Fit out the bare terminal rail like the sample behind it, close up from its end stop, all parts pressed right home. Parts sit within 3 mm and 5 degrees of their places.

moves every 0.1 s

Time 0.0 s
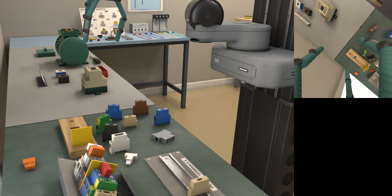C521 R456541498475595517595521523128e531450489

hold
B500496500
B500485500
B500471500
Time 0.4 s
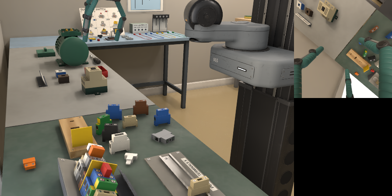C521 R456540500475595518595521523128e530450491

B500458500
B500448500
B500441499
B500439499
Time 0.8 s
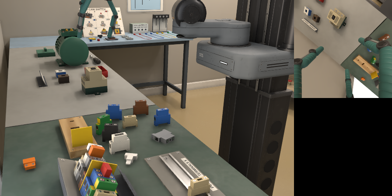C521 R446541523475595517595521522128e521450511

B500441500
B500446500
B499455500
B500467500
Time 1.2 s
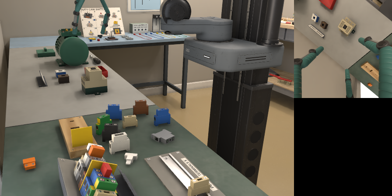C521 R437541544475595517595521522128e512450532

B501481500
hold
hold
hold
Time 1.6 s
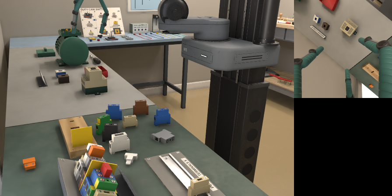C521 R436541546475595517595521522128e510450537

hold
hold
hold
hold
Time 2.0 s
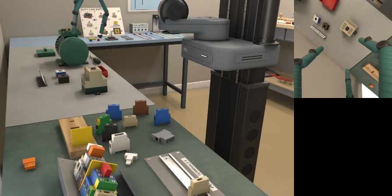C521 R436541546475595517595521522128e510450537

R501501497499502500500
R502504495498504499460
R503507490496507497460
R504510484493511497460
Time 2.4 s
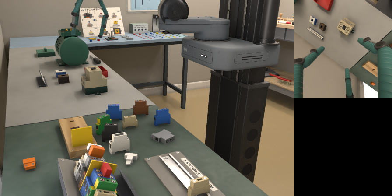C521 R437543543479597515597519514120e509450536

R506514479491515496460
R508516476490518494460
R509517473490520493460
R509518471490520493460
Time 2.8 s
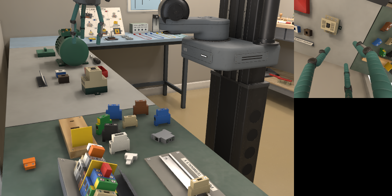C521 R440549534488599507599512488090e503452533

R509519471491520492466
R509518472491521491500
R508518472492521491500
R508519472492521491500
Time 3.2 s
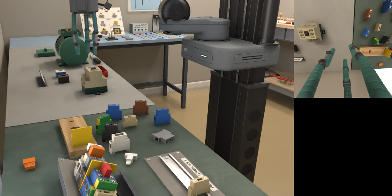C521 R444558520503600494589495454056e495455530

R509519471493521490500
R509518472494521489500
R509518472495520488500
R509519472495520488500
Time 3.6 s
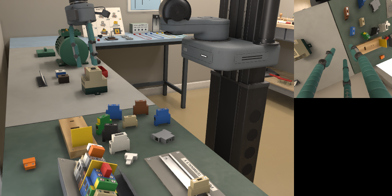C521 R448565509515598485571479433056e486460527

R508519472496520488500
R509519472497520487500
R509518471497520487500
R508518471498520487500
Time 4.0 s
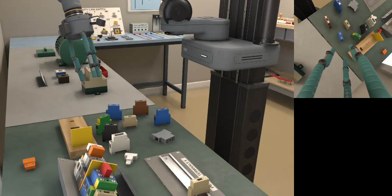C521 R451573497528593474542464417056e477468523

R509519472499519486500
R509519472499518485500
R508519472499518484500
R508519472500518484500
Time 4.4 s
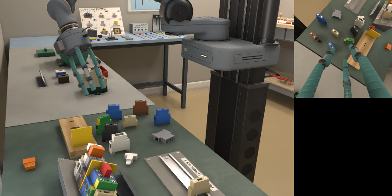C521 R455582483541583463504458409056e468478519

R509519472501517484500
R509517474502516485500
R507515478502513487500
R505512482501510490500
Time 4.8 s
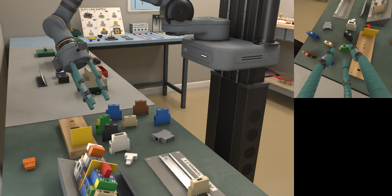C521 R459589474549576457478463410056e462490514

R503508488500507493500
R502504493500505496500
R501502497500502498500
hold
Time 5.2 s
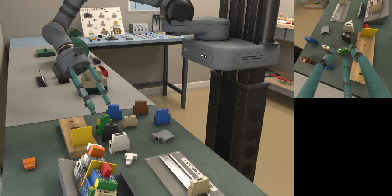C521 R460591470552572453469465412056e460494513

R500500500500500500500
hold
hold
R501502499
R501505499
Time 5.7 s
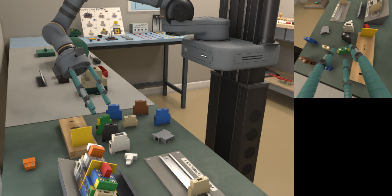C521 R460592470552572453468465412056e460494513

R502510498
R503514498500501500500
R504516497
R504516497
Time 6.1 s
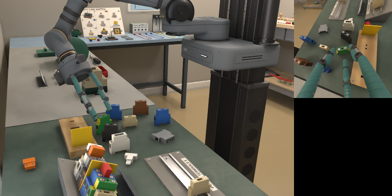C521 R461597469551572453468465412056e459498512

R503514497
R502510498
R501506499
R501503499
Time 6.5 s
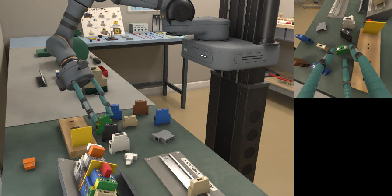C521 R462601468551572453468465412056e459501511

hold
hold
hold
R500500500500500500478
hold
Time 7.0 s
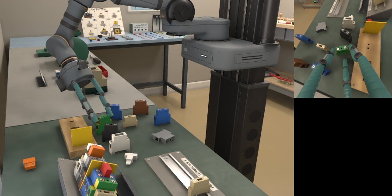C521 R462602468551572453468465412052e459501511

hold
hold
hold
hold
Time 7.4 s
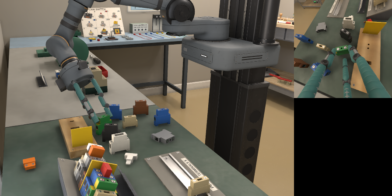C521 R462601467551572453468465412047e459501511

hold
hold
R500498500
R500494500
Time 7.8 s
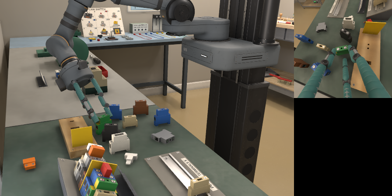C521 R462601468551572453468465412047e459501511

R500486500
R501479499
R503471497500501500500
R506466494
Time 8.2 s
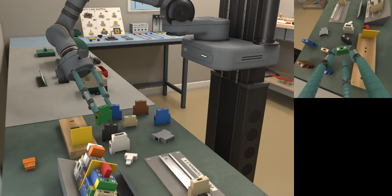C521 R463591467550572452467465412047e462493511

R511464489500501500500
R516467483500502499500
R521473476500504499500
R525480471500505499500
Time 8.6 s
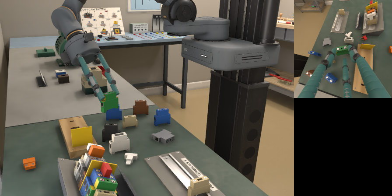C521 R470578458548572450463465414047e470480508

R529487467500505500500
R531492464500505500500
R532496463500506500500
R532498463500506500500
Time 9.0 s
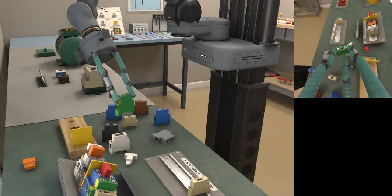C521 R482575445544573447457465417047e481473498

R533499463499506500500
R533500463499506500500
R533500462500506500500
R533501462500506500500
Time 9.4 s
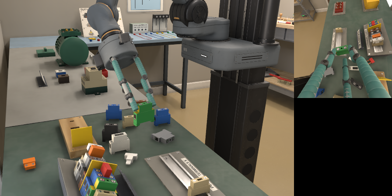C521 R498575427538573443448465422047e492470487

R533501462500506500500
R532501463499507500500
R532503464499507500500
R531506465499506500500
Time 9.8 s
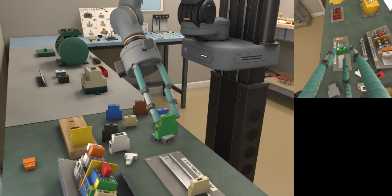C521 R512576411533572439441465427047e504469475

R529511466500505500500
R527517468500505500500
R522524474499505500500
R517528479499504500500
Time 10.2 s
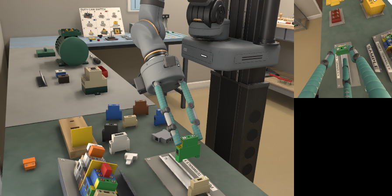C521 R523585398529572437436465431047e513475462

R511528486499503500500
R506525491
R503519496
R501512499
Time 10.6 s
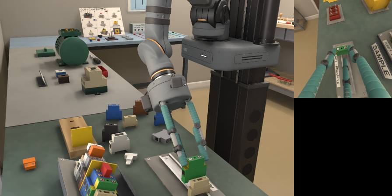C521 R525595395528572436435465433047e514484455

R500505500
R500501500
hold
hold
R500500500
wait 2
R501502499500501500500
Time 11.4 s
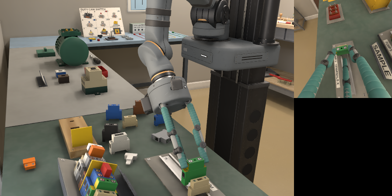C521 R525595395527572436435465433047e514485454

R501505498501501500500
R502507497
R502509496501500500500
R502510496
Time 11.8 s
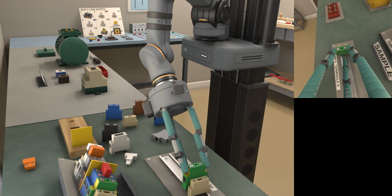C521 R526598394527572436434466433047e514487452

R501510498501500500500
R500510499501500501500
R500512500502501501500
R500514500503501501500
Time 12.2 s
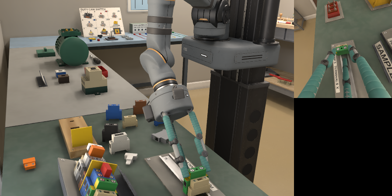C521 R526600393527572436434465433047e514490451

R500514500504500501500
R500514500
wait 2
R500513500
R500511500
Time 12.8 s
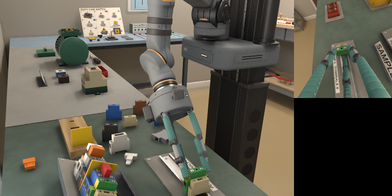C521 R526600393527571436434465433047e514490451

R500507500503500501500
R500503500
R500501500502500500500
R500500500501500500510
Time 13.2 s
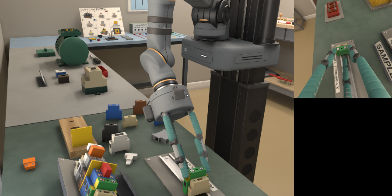C521 R526600393527572436434465433047e514489451

R500500500501500500509
R500499500
R500499500500500500500
hold
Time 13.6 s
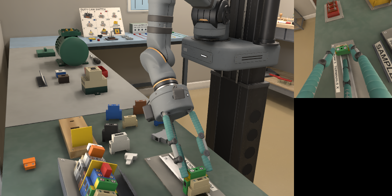C521 R526600393527573437434466433056e514489452

hold
hold
R500497501
R499494502
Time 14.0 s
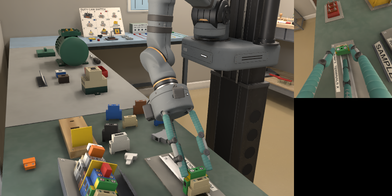C521 R526599393527572436434466433056e514488452

R498488505
R498483509500501499500
R496480517501503497500
R495480524501505495500
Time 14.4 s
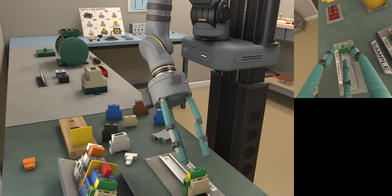C521 R525592399526572436431468435056e514482456

R494483533502507493500
R494486540502509491500
R493490545503510489500
R493494549503511487500
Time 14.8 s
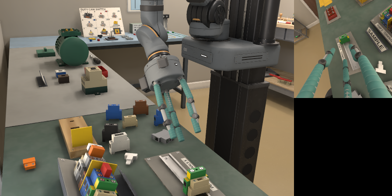C521 R522586416527571435419480445056e508475467

R492496550503511487500e473498535
R492497550503511487500
R494497550504511487500e479500547
R493498551504512487500e488500553
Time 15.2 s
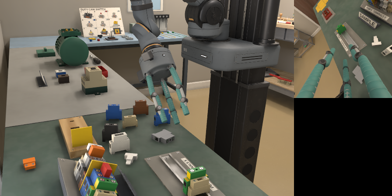C521 R519584438528568433408498460056e497474484

R493499551504511488500e491501555
R494500551504511487500
R492501551504511487500e488503554
R492502551504511487500
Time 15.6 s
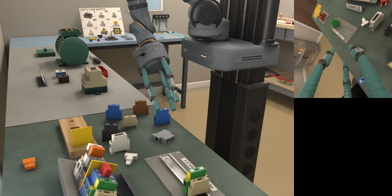C521 R516584459528566430404517477056e492475508

R493502550504510487500
R494503547504510487500
R493504541504508489500
R495504533503506491500
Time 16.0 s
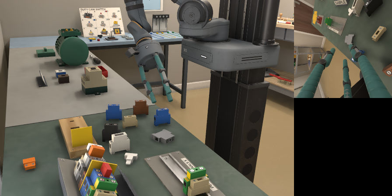C521 R513584478529564429406533492056e488477530

R497503523503504494500
R498503515502502496500
R499502507
hold
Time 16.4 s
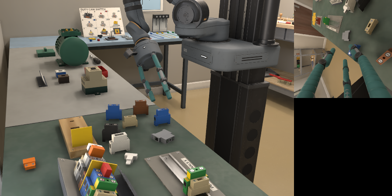C521 R513585483530564429408538495056e485479538

hold
hold
Re530498486
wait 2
R500502499e506501497
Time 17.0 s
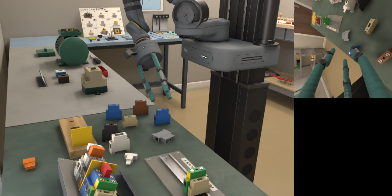C521 R513585483530564429408538495056e485479538

R500505498e507505496
R501509496e505508495
R501513495
R501515495501501500500
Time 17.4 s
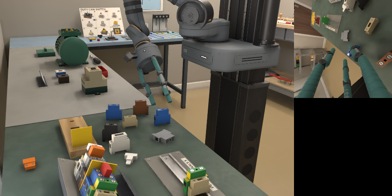C521 R513589481530564429408538495056e487482536

R501516495
R501513496
R501510497
R501506498
